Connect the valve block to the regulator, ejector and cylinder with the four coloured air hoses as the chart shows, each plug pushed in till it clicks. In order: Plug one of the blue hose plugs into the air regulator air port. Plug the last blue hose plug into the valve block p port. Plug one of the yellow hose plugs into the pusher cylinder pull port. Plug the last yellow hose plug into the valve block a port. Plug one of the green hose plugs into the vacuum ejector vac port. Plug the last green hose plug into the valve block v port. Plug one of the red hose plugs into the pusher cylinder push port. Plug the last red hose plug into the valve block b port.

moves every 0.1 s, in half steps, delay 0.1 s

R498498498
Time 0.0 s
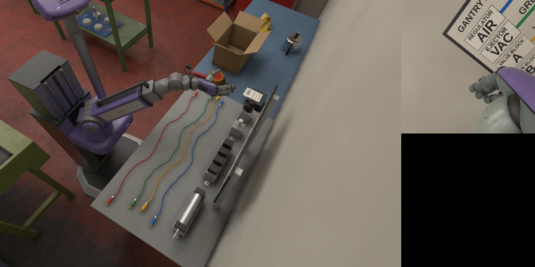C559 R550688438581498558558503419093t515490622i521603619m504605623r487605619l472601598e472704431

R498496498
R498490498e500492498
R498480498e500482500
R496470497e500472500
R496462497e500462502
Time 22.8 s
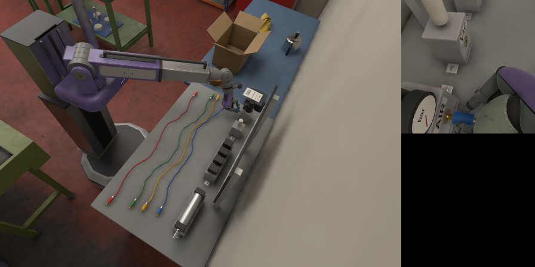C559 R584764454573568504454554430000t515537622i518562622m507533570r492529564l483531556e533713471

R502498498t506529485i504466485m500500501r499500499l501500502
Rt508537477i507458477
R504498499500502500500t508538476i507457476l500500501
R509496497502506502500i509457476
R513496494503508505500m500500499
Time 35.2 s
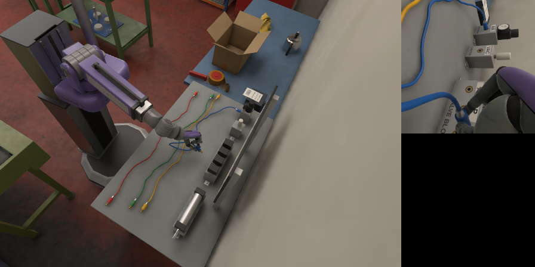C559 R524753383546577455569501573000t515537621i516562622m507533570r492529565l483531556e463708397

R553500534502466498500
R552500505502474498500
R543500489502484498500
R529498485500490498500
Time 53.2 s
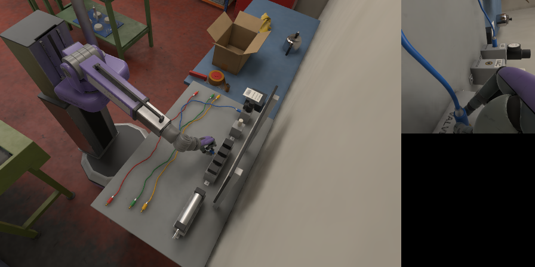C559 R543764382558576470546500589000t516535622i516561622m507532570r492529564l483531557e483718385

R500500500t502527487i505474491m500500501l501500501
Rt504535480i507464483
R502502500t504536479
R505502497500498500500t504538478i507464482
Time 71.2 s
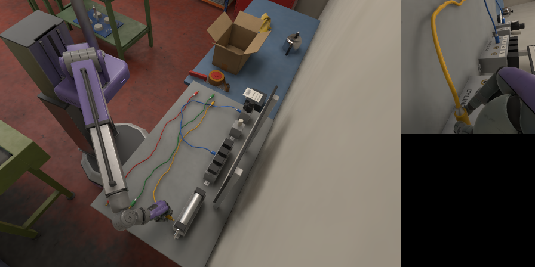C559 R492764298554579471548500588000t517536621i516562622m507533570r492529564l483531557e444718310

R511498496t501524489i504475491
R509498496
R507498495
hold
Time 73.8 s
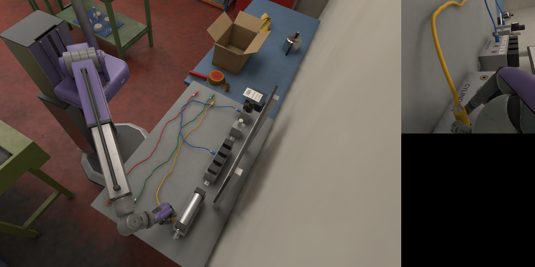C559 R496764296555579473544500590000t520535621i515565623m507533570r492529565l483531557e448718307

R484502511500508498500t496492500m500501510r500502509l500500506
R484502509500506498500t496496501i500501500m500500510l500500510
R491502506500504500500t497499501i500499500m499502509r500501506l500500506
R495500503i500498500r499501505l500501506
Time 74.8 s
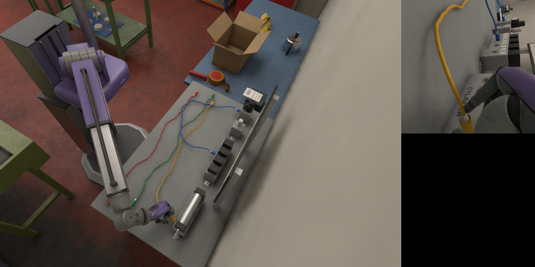C559 R493765298554579470549500587010t515527622i515567623m506537586r491531578l482532569e445719310

hold
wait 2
Rt500504500i500496500
Rt500505500i501494499
Rt500505500
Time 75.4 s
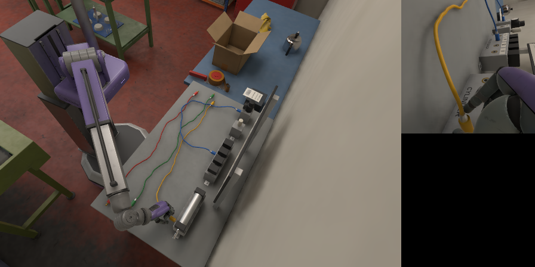C559 R493765298554579470549500587009t515528622i515567623m506537586r491531578l482532570e445719310

Rt500505500i500501500
Rt500505500i499505501
Rt500505500
Rt499504500
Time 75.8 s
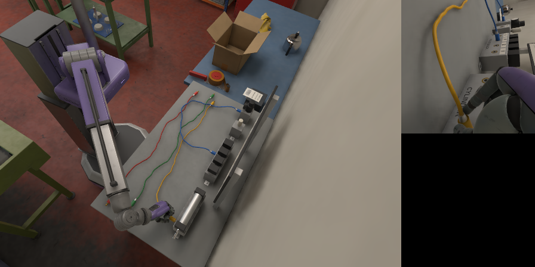C559 R493765298554579470549500587002t515534622i516565623m506537586r491531578l482532570e445719310

Rt500505500
Rt500502499i500496500
Rt501511495i502486497m500499498r500500497l501500498
Rt503520490i504476494m500498496r500499496l502499496
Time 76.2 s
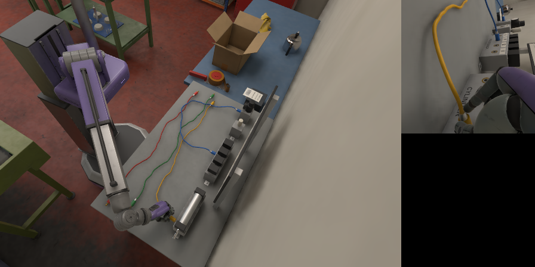C559 R492765298554579470549500587000t515538623i515568623m506537586r491531578l482532570e445719310

Rt504527485i505470490m500498496r500499496
R502498498500494500500t503523488i504476492m500498496r500499496l502499496
R509500494500482500500t501522488i503477491m500498496r500499496l502500496
R512500488500474500500t501525487i502472489m501498496r500499496l501499496
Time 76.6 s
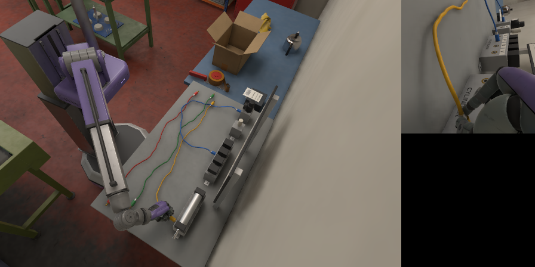C559 R493765298555579472546500589000t519542620i520561622m506534582r491530574l483531565e446719308

R515500486500470500500i500472489m501499496r500499496l501499496
R517500485500474498500m501499496r500499496l500499496
R521502483500480498500m500499496r500499496
R521502483498484500500m500499496r500499496
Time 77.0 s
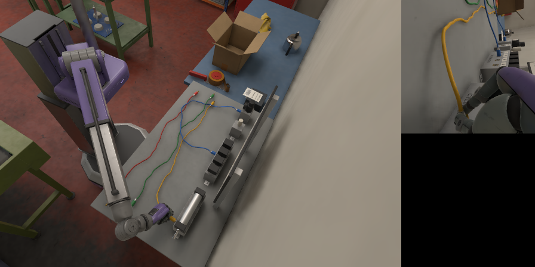C559 R493764297559579482531499595000t521544619i517563623m507533578r492529571l484530561e449719301

R522502482498488500500t498522488m500499496r500499496l501501498
R517504485500492500500m500499496r500500496
hold
Rm500500497r500500497l500501499
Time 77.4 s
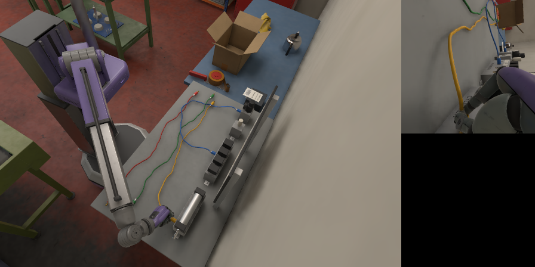C559 R494764295560579488521499598000t522545619i516564623m507532573r492528566l484530557e452719296

hold
hold
R508504499498516498500
R499504506498530498500m500501499r500501498
R494504509498532500500
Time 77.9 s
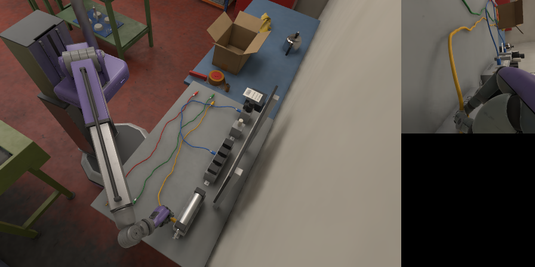C559 R494764295560579486524499597000t522545619i516564623m507532571r492528565l483531556e451719297

R492502509498526500500t499523487i505469488
R493500505500516500500
R495500503
hold
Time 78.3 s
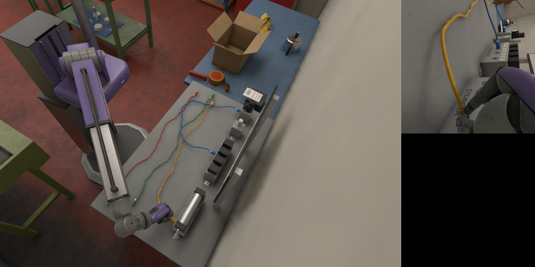C559 R493765296557579475540500591000t518544620i516562622m507533570r492529564l483531556e447719305

hold
Rt501521489i504473490m500500501r499500500l500500502
R498500502t499505496i502487496m500501507r500500503l501499505
Rt498486501i499503500m499502512r499501509l500499510
Rt498479502i498510501m499502513r500501507l499500509
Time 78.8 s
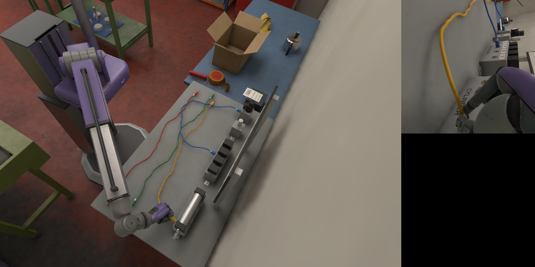C559 R493765296556579475541499591000t517543620i517562622m507533574r492529567l483531558e447719305

Rt498478502i499511501m500501506r500501505l499501507
R498498500t499487501i499509500m500501503r500501503l500501504
R498492502t499496500i499503500m500501503r500501503
R493482505i500500499r500501503l500501502
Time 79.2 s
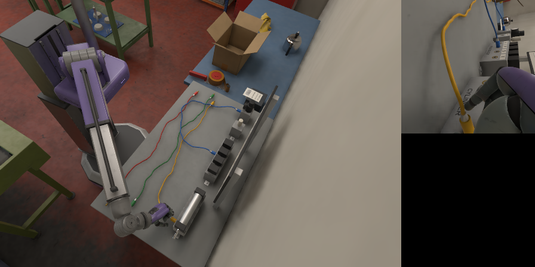C559 R493765296556579475541499591017t515522622i515573623m506535583r492530575l482531566e446719305

R474454518t500501500i500499500m500501503r500501503l500501502
R457428535502502500500l500501502
R462426564508510503500l500501503
R482444590515518507500
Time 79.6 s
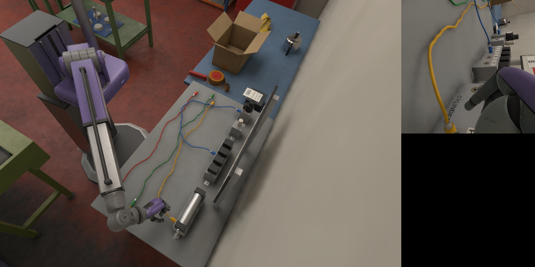C559 R487755301556579475542499591017t515523622i515572623m506536587r492531578l482532569e442712309

R508466605521524510500
R523482608523526510500
R534492606525528510500
R538496604527528511500
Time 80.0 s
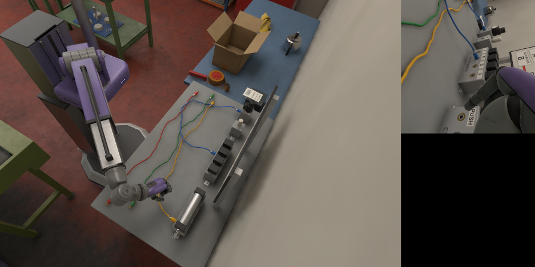C559 R490749325544587479560489579017t515523622i515572623m506536587r492531579l482532570e442704334

R540498605527528511500
R540500605525528509500
R538500604525528509500
R538500604525528510500
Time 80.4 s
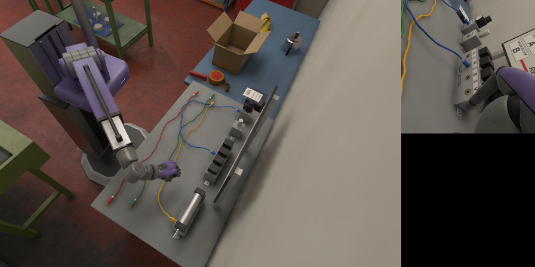C559 R497749343535593486574482565016t515523622i515572623m506536587r492531579l482532570e447704349

R539498602525528510500
R539498602525528509500
R539500602525528509500
R538500604527528511500
